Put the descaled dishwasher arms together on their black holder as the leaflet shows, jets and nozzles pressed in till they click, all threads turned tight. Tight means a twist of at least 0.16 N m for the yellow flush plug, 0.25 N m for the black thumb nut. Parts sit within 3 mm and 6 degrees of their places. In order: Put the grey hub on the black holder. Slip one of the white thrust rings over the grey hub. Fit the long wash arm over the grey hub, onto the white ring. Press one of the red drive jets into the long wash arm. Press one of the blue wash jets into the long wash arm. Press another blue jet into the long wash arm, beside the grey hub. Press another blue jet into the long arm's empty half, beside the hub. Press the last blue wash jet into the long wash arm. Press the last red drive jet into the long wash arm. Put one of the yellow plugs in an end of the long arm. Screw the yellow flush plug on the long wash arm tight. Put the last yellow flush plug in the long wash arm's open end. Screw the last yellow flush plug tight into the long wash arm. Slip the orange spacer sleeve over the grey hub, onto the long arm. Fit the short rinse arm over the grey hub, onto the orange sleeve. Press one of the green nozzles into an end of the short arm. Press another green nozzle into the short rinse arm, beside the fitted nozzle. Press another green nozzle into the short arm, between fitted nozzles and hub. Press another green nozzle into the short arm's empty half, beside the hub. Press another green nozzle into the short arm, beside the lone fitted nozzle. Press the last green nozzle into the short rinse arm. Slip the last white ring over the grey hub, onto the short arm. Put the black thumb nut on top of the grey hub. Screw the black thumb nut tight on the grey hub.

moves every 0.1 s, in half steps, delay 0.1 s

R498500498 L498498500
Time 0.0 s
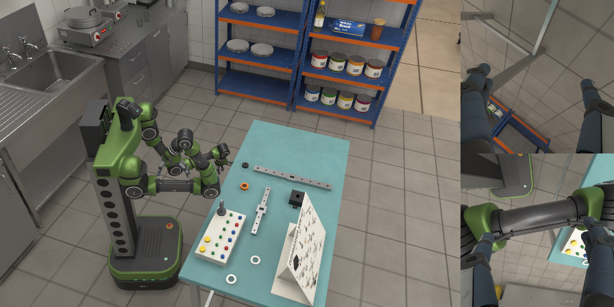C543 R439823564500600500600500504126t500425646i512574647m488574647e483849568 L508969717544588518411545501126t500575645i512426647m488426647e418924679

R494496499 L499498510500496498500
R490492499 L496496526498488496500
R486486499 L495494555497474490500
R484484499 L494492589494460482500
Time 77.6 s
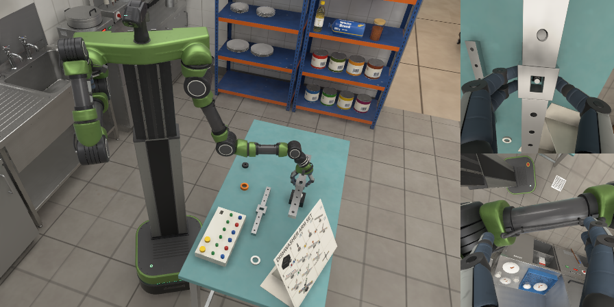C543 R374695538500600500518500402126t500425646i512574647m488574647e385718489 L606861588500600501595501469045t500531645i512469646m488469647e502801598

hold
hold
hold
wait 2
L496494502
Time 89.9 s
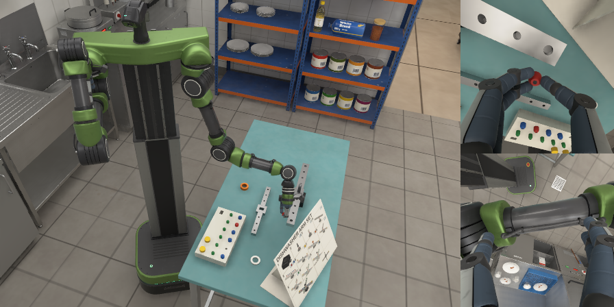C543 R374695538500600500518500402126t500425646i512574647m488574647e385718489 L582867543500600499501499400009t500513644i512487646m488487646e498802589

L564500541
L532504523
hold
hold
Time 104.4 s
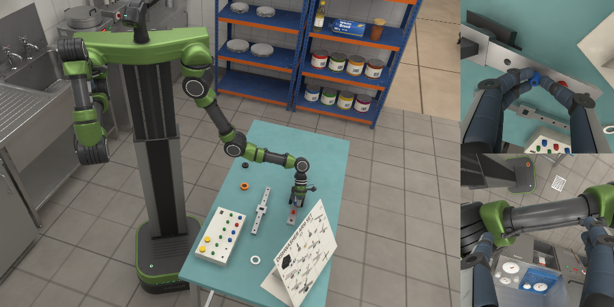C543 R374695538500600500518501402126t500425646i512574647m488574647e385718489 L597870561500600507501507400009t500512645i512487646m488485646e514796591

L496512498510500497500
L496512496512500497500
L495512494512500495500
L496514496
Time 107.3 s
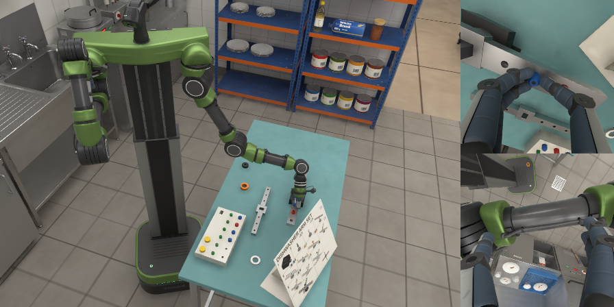C543 R374695538500600500518501402126t500425646i512574647m488574647e385718489 L597873561501600508501508400008t500511644i512486646m488485646e514795591

Lt500499500i500501500m500501500
Lt500501500i500499500m500499500
L498492502t500502500i500497500m500497500
L498482502t500503499i500496499m500496499
L494470501t500507500i500494500m500494500
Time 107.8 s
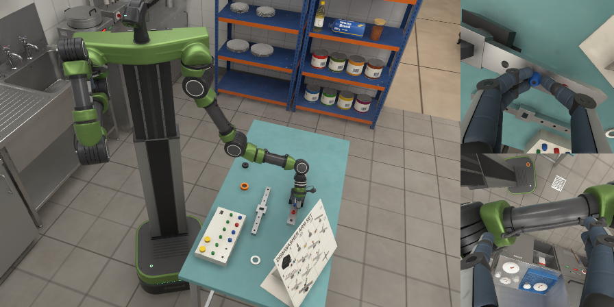C543 R374695538500600500518500402126t500425646i512574647m488574647e385718489 L597873561501600508501508400013t500514645i512484646m488483647e514795591

L481464494498500500500t500507500m500496500
L460464481t500506501m500498500
L424470460
L392476441498500500500
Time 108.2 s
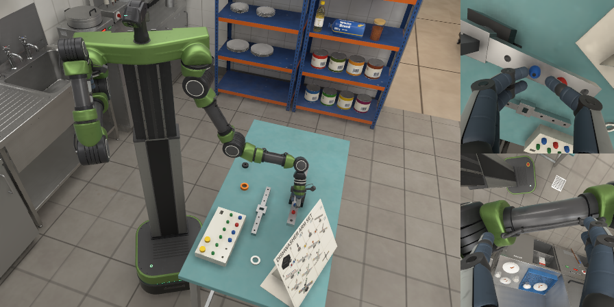C543 R374695538500600500518500402126t500425646i512574647m488574647e385718489 L595868560501600507501507400025t500521645i512479646m488478647e511797591

L367486427496500500500
L355492420
L350496419496500502500
L350498417496500502500
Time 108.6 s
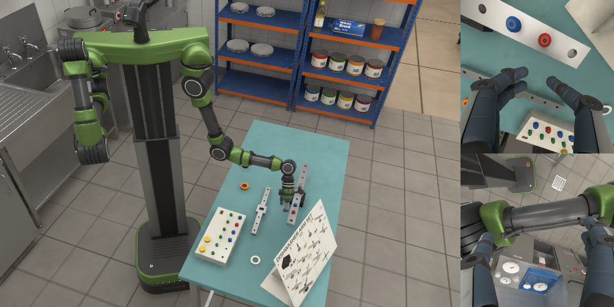C543 R374695538500600500518501402126t500425646i512574647m488574647e385718489 L577865549501600506501506400026t500522645i512479646m488478646e494803592

L350498419494500503500
L350498419
L348498419494500501500
L348498417494500501500
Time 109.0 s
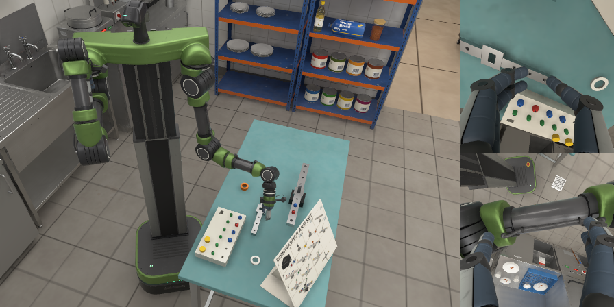C543 R374695538500600500518501402126t500425646i512574647m488574647e385718489 L553865536500600504501504400026t500522645i512479646m488478646e478807595

L350500419
L352502419494500503500
L361518424
L376534433494500501500
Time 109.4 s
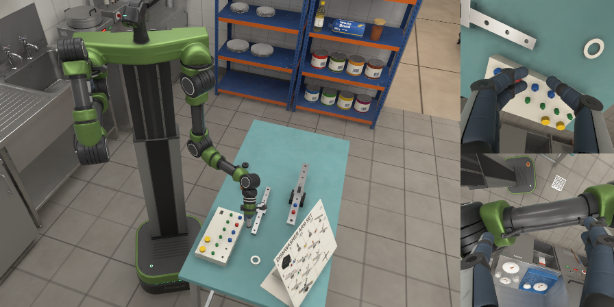C543 R373695538500600500518500402126t500425646i512574647m488574647e385718489 L529865522500600502502502400026t500522645i512479646m488478646e469807601

L405546450
L439544467
L469532485
hold
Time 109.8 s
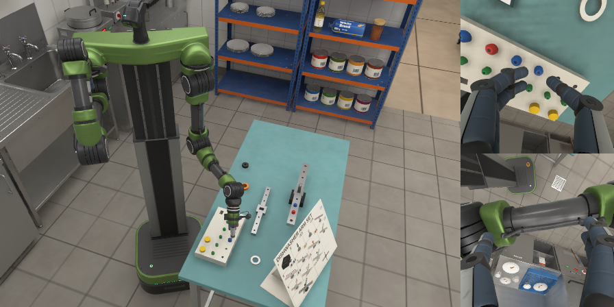C543 R373695538500600500518501402126t500425646i512574647m488574647e385718489 L512871513500600500502500400026t500522645i512479646m488478646e467807604

hold
hold
hold
L498512500
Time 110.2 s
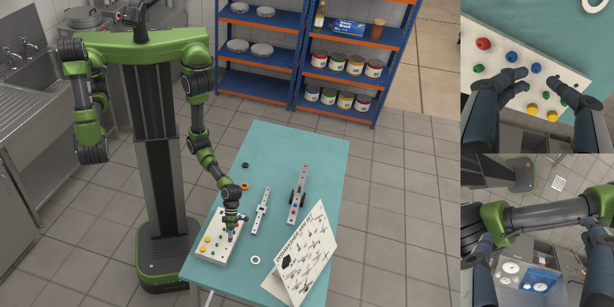C543 R373695538500600500518501402126t500425646i512574647m488574647e385718489 L511873512500600500502500400026t500522645i512479646m488478646e467807604

L500526500
L500542500
L500550500
L500544500
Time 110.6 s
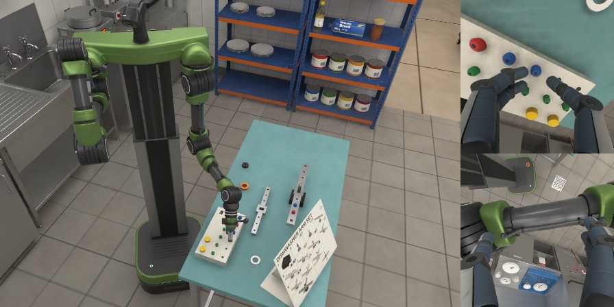C543 R373695538500600500518500402126t500425646i512574647m488574647e385718489 L511878512500600500501500400026t500522645i512479646m488478646e467807603

L500532500t500496500i500504500m500504500
L500518502t500495500m500505500
Li500505500
Lt500495500i500505500m500505500
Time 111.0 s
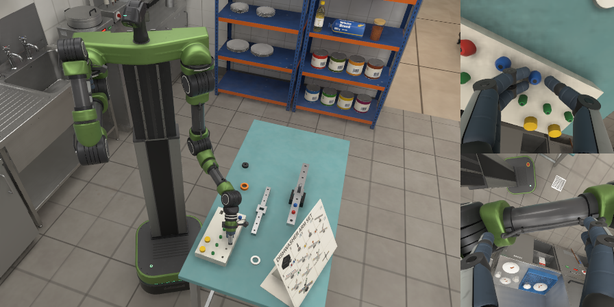C543 R373695538500600500518501402126t500425646i512574647m488574647e385718489 L511883512500600500501500400020t500519645i512482646m488482647e468807602

Lt500495500i500505500m500505500
Lt500495500i500505500m500505500
Lt500499500i500501500m500501500
Lt500493497i500505498m500505498
Lt500486493i500510495m500511495
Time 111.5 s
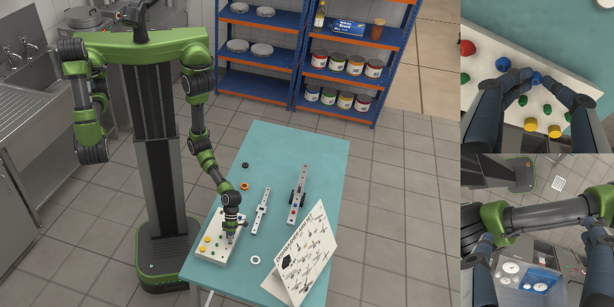C543 R373695538500600500518500402126t500425646i512574647m488574647e385718489 L511883512500600500502500400012t500515646i512486647m488485647e468807602

Lt500481491i500514494m500515494
Lt500483492
L498490502
L498484502
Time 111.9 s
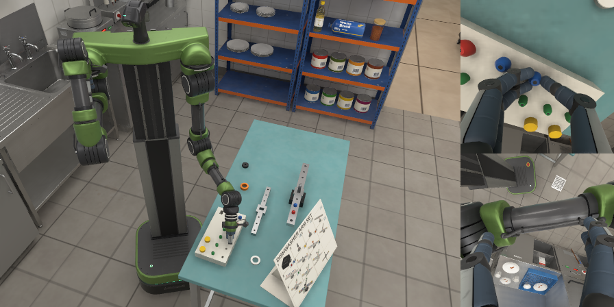C543 R373695538500600500518501402126t500425646i512574647m488574647e385718489 L511883512500600500502500400009t500513644i512487646m488486646e468807602

L498476502i500513495
L502476504
L517478513500496500500
L538482527500492500500
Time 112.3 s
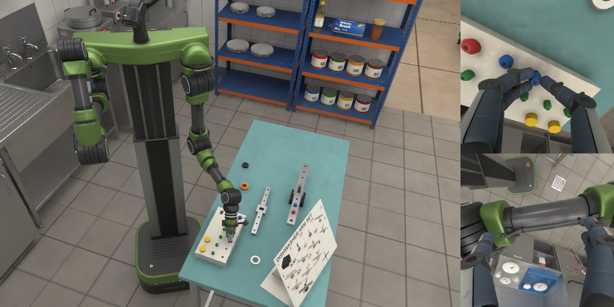C543 R373695538500600500518500402126t500425646i512574647m488574647e385718489 L511880512500600500502500400009t500513644i512487646m488486646e468807603

L571484550500488502500
L598482570500484500500
L618480584500480500500
L628478591500478500500
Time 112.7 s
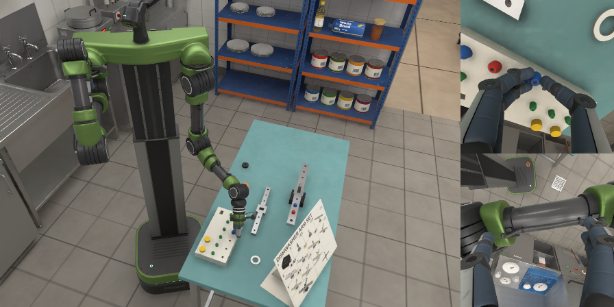C543 R373695538500600500518501402126t500425646i512574647m488574647e385718489 L522877519499600499508499400009t500513644i512487646m488486646e467807603

L631478593502478500500
L633476593502478500500
L631478595502478498500
L631478595502478498500
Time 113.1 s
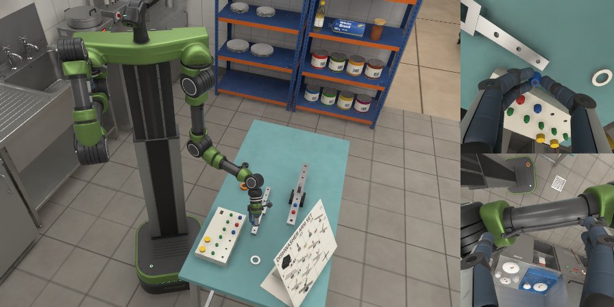C543 R373695538500600500518500402126t500425646i512574647m488574647e385718489 L543874534499600499521500402009t500513644i512487646m488486646e469807600

L631478595502478498500
L633476595502478498500
L633476595502478500500
L633476593502478500500
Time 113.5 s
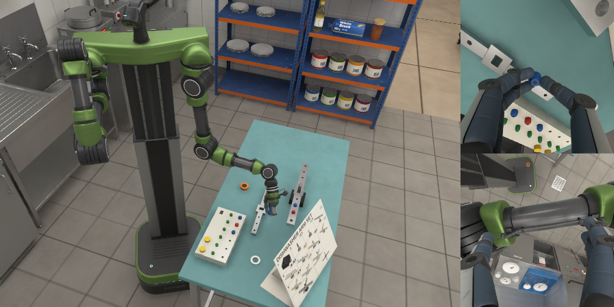C543 R373695538500600500518501402126t500425646i512574647m488574647e385718489 L565871548499600499532500405009t500513644i512487646m488486646e477807597

L633476593502478500500
L631476593500478498500
L626478591500478498500
L616484584500480498500m500515494
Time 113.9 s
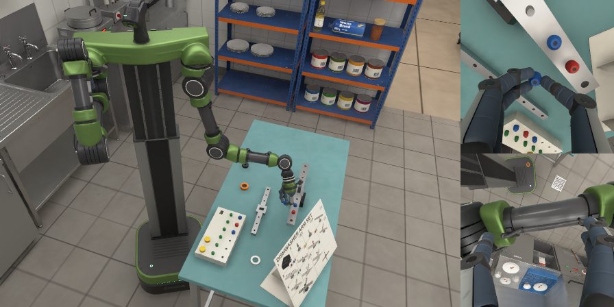C543 R374695538500600500518500402126t500425646i512574647m488574647e385718489 L586868563499600499544500410009t500513644i512487646m488486646e492804595

L588494565502484500500
L558502545502490500500
L528504524
hold
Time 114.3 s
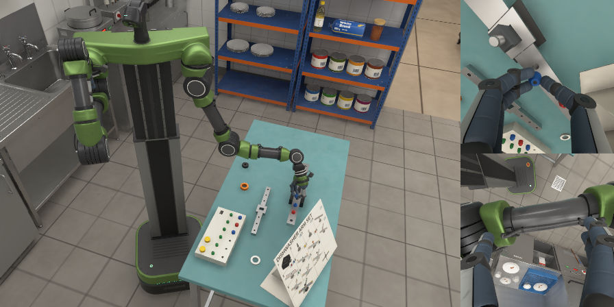C543 R374695538500600500518500402126t500425646i512574647m488574647e385718489 L600867573499600500551500414009t500513644i512487646m488486646e506800597

hold
L498498502
L498498502500500498500
hold
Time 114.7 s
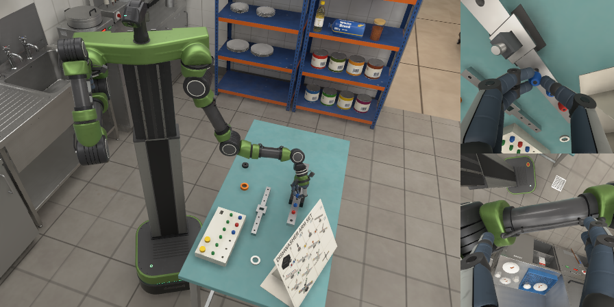C543 R374695538500600500518501402126t500425646i512574647m488574647e385718489 L601867574499600500551500414009t500513644i512487646m488486646e507799597

hold
L498500502
L498504500500500498500
L498510500
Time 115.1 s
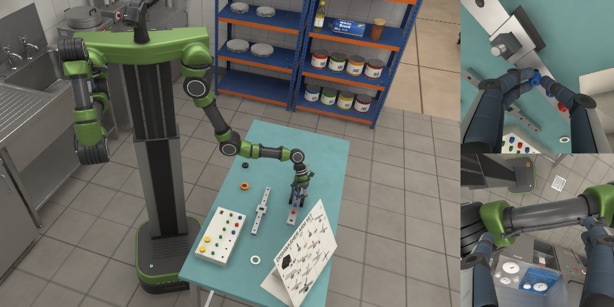C543 R374695538500600500518500402126t500425646i512574647m488574647e385718489 L601867574500600500551500414009t500513644i512487646m488486646e507799597

L498512500
L498512500500500498500
L498512500504500498500
L498512498506500495500
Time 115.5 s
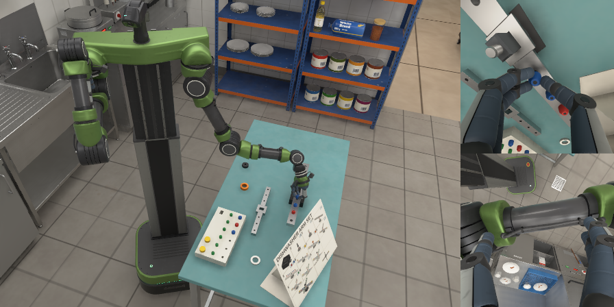C543 R374695538500600500518501402126t500425646i512574647m488574647e385718489 L602870573501600500551500414009t500513644i512487646m488486646e507799597

L496514496510500495500
L496512496510500495500
L496512498508500497500
L498512500
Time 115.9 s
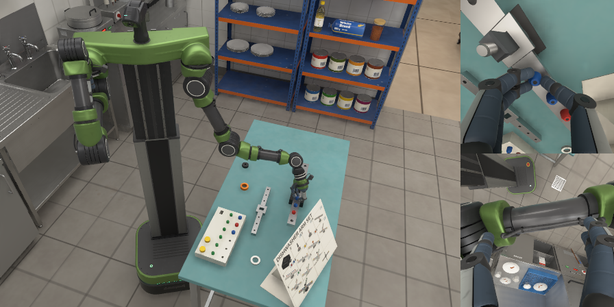C543 R374695538500600500518500402126t500425646i512574647m488574647e385718489 L601872573503600505551503414009t500513644i512487646m488486646e506799596

L498514500
L498516502
L496518502
L496520502
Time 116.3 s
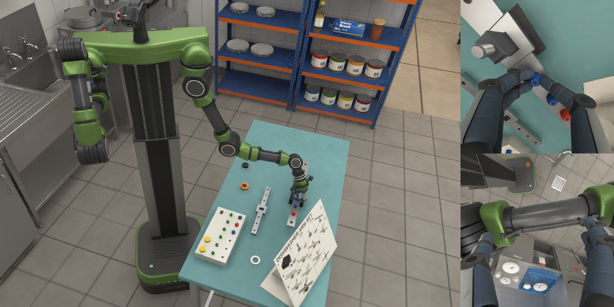C543 R373695538500600500518500402126t500425646i512574647m488574647e385718489 L602873573503600506551503414009t500513644i512487646m488486646e507799595

L496524502
L496528502
L498530504
L500502502500500500500
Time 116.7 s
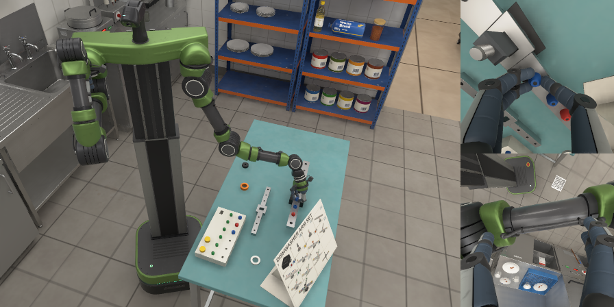C543 R373695538500600500518500402126t500425646i512574647m488574647e385718489 L601874572504600506551503414008t500513644i512488645m488486645e507799595

L500500504
hold
L500502504
hold
